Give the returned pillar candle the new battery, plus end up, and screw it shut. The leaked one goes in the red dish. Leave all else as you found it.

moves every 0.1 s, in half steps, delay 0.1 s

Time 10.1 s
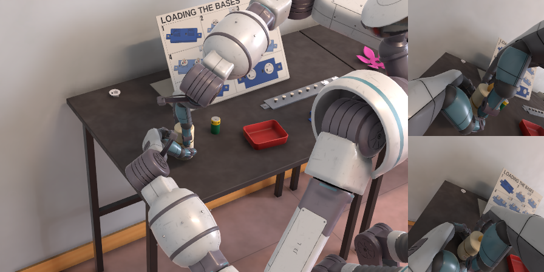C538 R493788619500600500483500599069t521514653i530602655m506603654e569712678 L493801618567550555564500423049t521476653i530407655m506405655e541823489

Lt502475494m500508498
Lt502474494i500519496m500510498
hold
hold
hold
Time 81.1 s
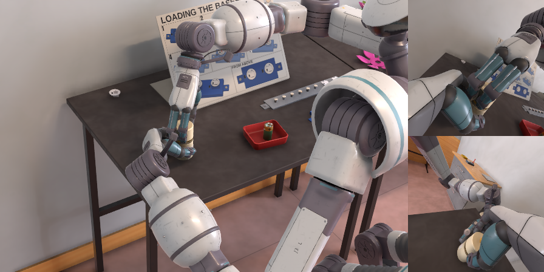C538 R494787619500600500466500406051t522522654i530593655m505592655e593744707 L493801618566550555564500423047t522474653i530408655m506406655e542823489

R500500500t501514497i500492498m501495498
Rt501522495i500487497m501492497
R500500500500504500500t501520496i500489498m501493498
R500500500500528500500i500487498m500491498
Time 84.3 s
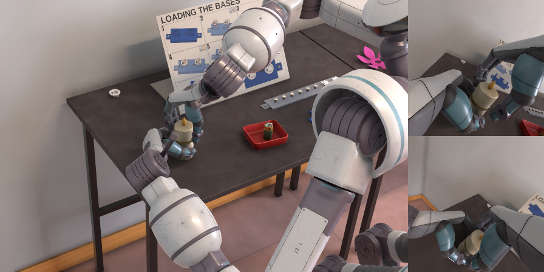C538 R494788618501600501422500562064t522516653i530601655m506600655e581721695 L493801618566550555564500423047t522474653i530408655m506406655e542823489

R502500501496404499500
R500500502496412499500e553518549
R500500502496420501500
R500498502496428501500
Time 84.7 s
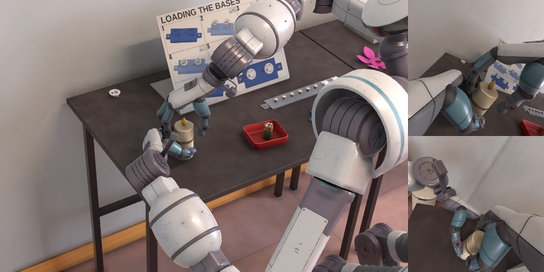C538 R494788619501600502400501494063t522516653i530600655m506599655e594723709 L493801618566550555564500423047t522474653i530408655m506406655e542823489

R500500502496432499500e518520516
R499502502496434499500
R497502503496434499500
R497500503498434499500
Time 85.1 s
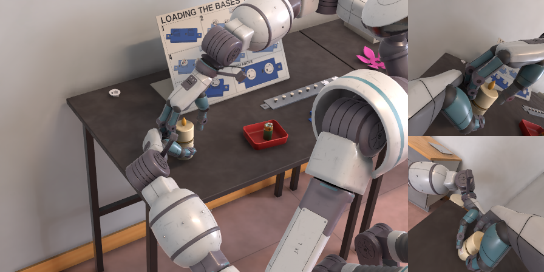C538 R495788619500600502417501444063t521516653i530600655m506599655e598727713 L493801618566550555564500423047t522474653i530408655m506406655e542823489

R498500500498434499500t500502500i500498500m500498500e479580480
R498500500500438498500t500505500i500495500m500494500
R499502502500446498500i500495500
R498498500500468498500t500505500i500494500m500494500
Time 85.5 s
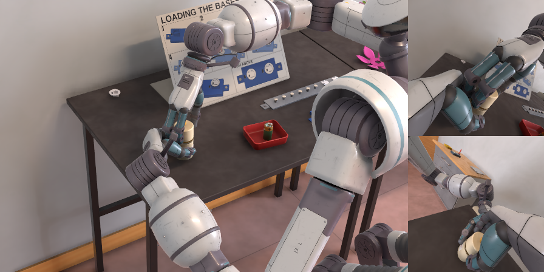C538 R494788619499600501453500412060t522518653i530598655m506597655e595741710 L493801618566550555564500423047t522474653i530408655m506406655e542823489

Rt500504500i500494500m500495500
Rt500504500
Rt500500499i500499500m500499500
R500502500500504500500t500509499i500494499m500497499
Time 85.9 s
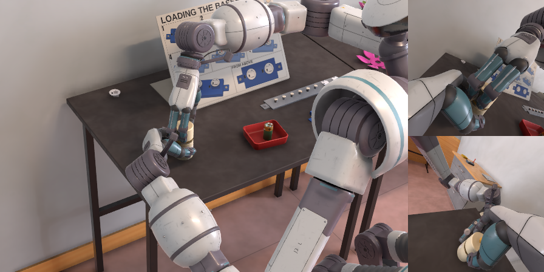C538 R494788619500600500466500406049t522522654i530591655m506592655e592743707 L493801618566550555564500423047t522474653i530408655m506406655e542823489

R500502500500526500500t501518497i500488498m500494498
R500500500500552500500t502522496i500487497m500492498
R502500500500566500500t502519496i500489497m500493498
R502500500500570500500t502518497i499488498m500492498
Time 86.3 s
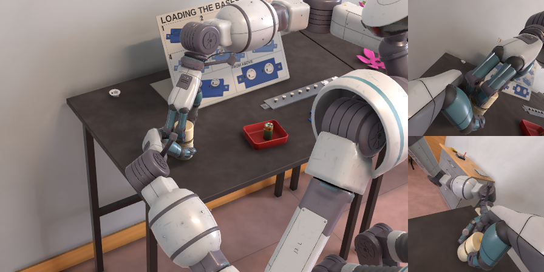C538 R494788619500600500448501415046t521524653i530589655m506591655e595741710 L493801618566550555564500423047t522474653i530408655m506406655e542823489

R501500498500570502500t501514498i499490498e513468511
R501500498500570502500t501513498m501493498
R501500498500570502500t501511499i500491499m501494499
R500500498500572502500t501509499i500493499m501495499
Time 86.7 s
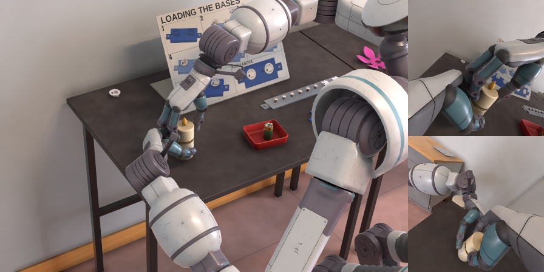C538 R494788619501600500412501452046t521524653i530590655m505591655e598734713 L493801618567550555564500423047t522474653i530408655m506406655e542823489

R500502498502576500500t502509499m500495499e472482478
R500502498502584500500t502507499i500494499
R500502498502590500500t502506499i500495499m500495499e445486450
R500502498502600500500t501505499
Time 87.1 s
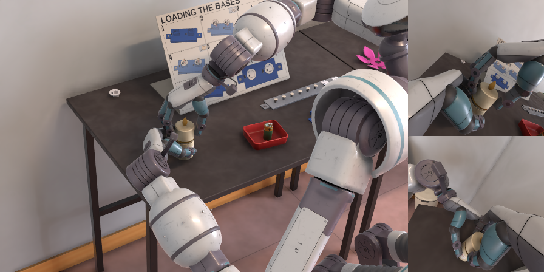C538 R494788619501600499400501507046t521524653i530590655m506591655e593731708 L493801618566550555564500423047t522474653i530408655m506406655e542823489

R500502498504606499500e423494422
R500502498504610499500t500507499i499493499
R500502498504610499500t500509499i499492499m500494499e426476407
R501502498504610499500t500510499e433436403
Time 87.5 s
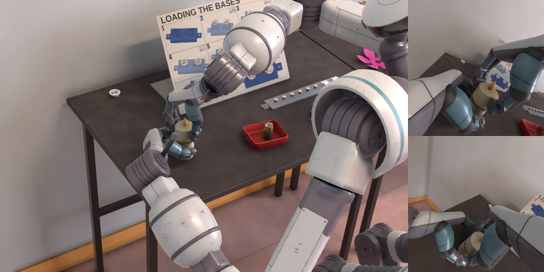C538 R493788619500600498434501575047t522524653i530591655m506591655e578731694 L493801618566550555564500423047t522474653i530408655m506406655e542823489

R501500498506600499500t500506499i500495499m500496499e443450409
R501500496503576497500t500501500i500499500m500499500e461474433
R501500498501552498500t500499500i500501500m500501500e477476456
R502500500501528498500t499498500
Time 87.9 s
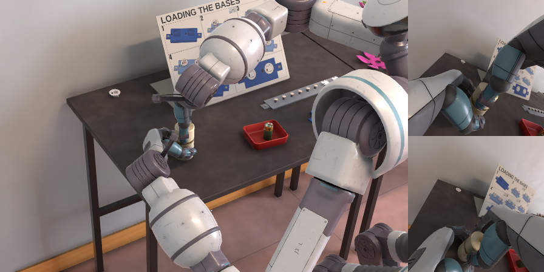C538 R493788619499600500499500600047t523524653i530591655m506592655e567722677 L493801618566550555564500423047t522475653i530408655m506406655e542823489

R503500497501502498500t499498500m500501500e498482492
R501500498500472498500t499498500i500500499m500501500e509478512
R502500500500442498500t500496500i500503500m500504500
R502500500500414500500t500493500i500507499m500507499
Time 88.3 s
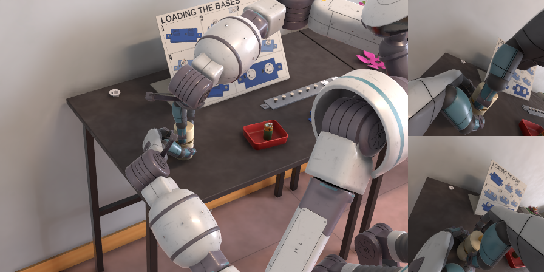C538 R493788619500600500501500600051t522522653i530594655m505593655e567718675 L493801618566550555564500423047t522474653i530408655m506406655e542823489

R502500500498396500500t499495500i499507499e552502580
R504500499498392499500i499504500e562542594
R504500501498394500500
R502502501496394501500i500499500
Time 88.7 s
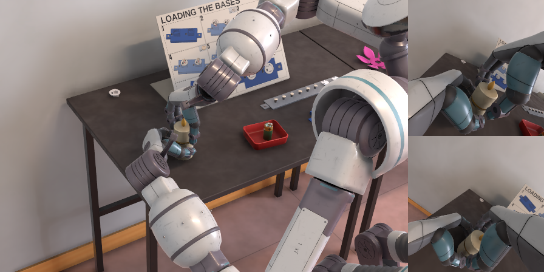C538 R494788618501600501435500576064t522517653i530601654m505600654e577719691 L493801618566550555564500423047t522474653i530408655m506406655e542823489

R502500501496394501500
R502498501496404501500e567518566
R500498502496412501500
R500500502496420499500 Lt502472493i499517496m501509497
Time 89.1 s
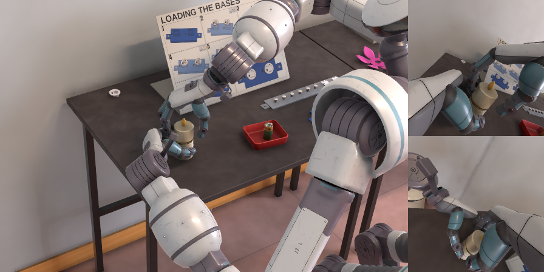C538 R494788619501600502400500510064t521516653i530600654m505600654e591722707 L493801618566550555564500423047t522474653i530408655m506406655e542823489

R499502504496428499500
R499502502496432499500e518518516
R498502500496434499500m501501501
R499500502498434499500
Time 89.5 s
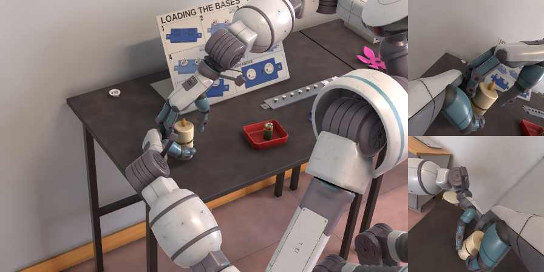C538 R494788619500600502411501455063t521516653i530600654m505599654e598726712 L493801618566550556564500423047t522474653i530408655m507406654e542823489

R499500502498434499500
R499500502497436497500t500502500i500498501m500498500e481582482
R497500503497440497500t500505500i500495500m500494499
R498502500500446498500i500492500
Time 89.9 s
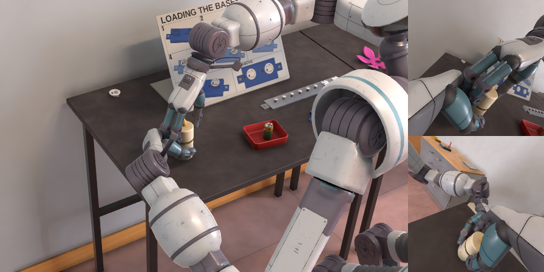C538 R494788619499600501443500418063t521516653i530600654m506600655e596737711 L493801618566550555564500423047t522474653i530408655m507406654e542823489

R500500500500468498500t500505500i500495500m500495500
R500500498500488498500t500504500i500495500m500495500
Rt500504500i500496500
Rt500504500m500497500
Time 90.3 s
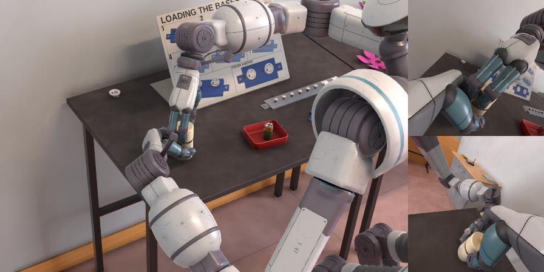C538 R494788619500600500466500406051t521522653i530593655m506593655e593744707 L493801618566550555564500423047t522474653i530408655m507406654e542823489

Rt500508498i500495499m500498499
Rt501518497i500489498m500495499
R500500500500516500500t502524495i500485497m500493498
R500500500500542500500t502521496i500486497
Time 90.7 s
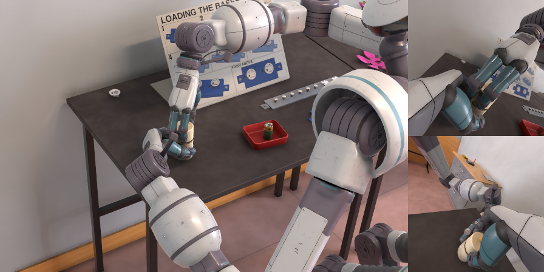C538 R494788619500600500466500406047t521524653i530591654m506592654e592744707 L493801618566550555564500423047t522474653i530408655m507406654e542823489

R502500500500560500500t502521496i499486497m500491498
R502502500500568500500t501519496i499487497m500492498e527450526
R500500498500570502500t501517497i499488498e519460518
R500500498500570502500t501515498i500490499m500494499
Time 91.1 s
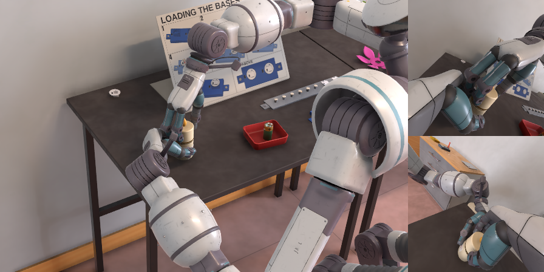C538 R494788619501600500432501426046t521525653i530590654m506591654e597737712 L493801618567550555564500423047t522474653i530408655m507406654e542823489

R500502500500570500500t501514498
R502502500502570500500t501513498i500491499
R501502498502574501500t501510498i499492498m501495499
R500502500502580501500t501508499i499493499
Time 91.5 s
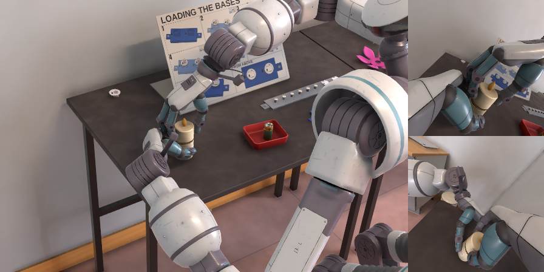C538 R494788619501600500405501470046t521525653i530591655m505592655e597731712 L493801618567550555564500423047t522474653i530408655m507406654e542823489

R500502500502586500500t501507499i499494499m500496499
R500502498502596500500i500493499m500495499e439488445
R500504498504604499500t500508499 Lt504472493m500509498
R498502499504608499500e422498416
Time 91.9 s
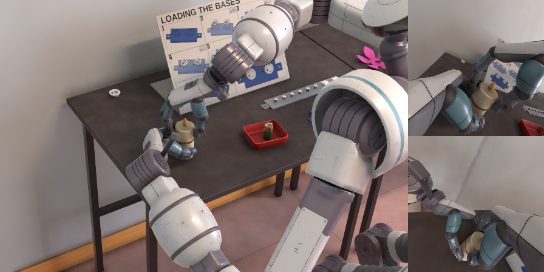C538 R494788619500600499406500533047t522525653i530591655m506592655e588730704 L493801618567550555564500423047t522474653i530408655m507406654e542823489

R500502498504610499500e422494406
R501502498503610497500e427464402
R501502498503608497500t500507499i499493499e438440406
R501502498503590497500t500503500i500497500m500498500e452462421
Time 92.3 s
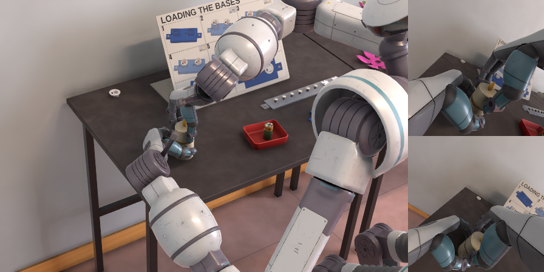C538 R493788619499600499459501591047t522525653i530591655m506592655e573728687 L493801618567550555564500423047t522475653i530408655m506406654e542823489

R501500498503564497500t499500500i500501500m500501500e470476445
R502502500501538498500t499499500e484478467
R503502497501516498500t499499500i500501500m500501500
R504500499501486498500t499499500m500501500
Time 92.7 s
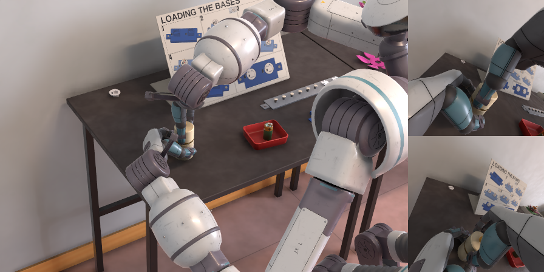C538 R493788619500600500509500600049t523524654i531593655m506593655e566721675 L493801618566550555564500423047t522474653i530408655m506406654e542823489

R502502500500456498500t500497500i500502500m500502500e516474523
R502500500500428500500t500494500i499505500m500506500
R501500498498404500500t500493499i499507499e546492571
R504500499498392499500t499495500i499505500e560542597
